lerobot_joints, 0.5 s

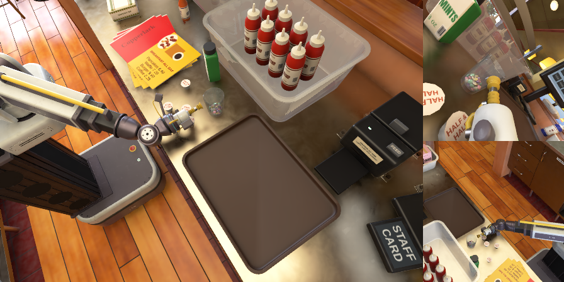R joints 51 78 25 47 105 -51 4, 583 -425 76, 100 -4 6, -7 -38 92, 0. Torso joints 602. Camera 432 -861 735, 15 42 -90, 84 -53 -11
{"j1.pos": 50.9, "j2.pos": 77.7, "j3.pos": 24.8, "j4.pos": 47.1, "j5.pos": 104.9, "j6.pos": -50.9, "j7.pos": 3.8, "grip.pos": 0, "t1.pos": 602.1}

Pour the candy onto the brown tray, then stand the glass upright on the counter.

{"j1.pos": 49.5, "j2.pos": 77.7, "j3.pos": 31.2, "j4.pos": 53.3, "j5.pos": 105.4, "j6.pos": -49.6, "j7.pos": 3.4, "grip.pos": 0, "t1.pos": 602.1}
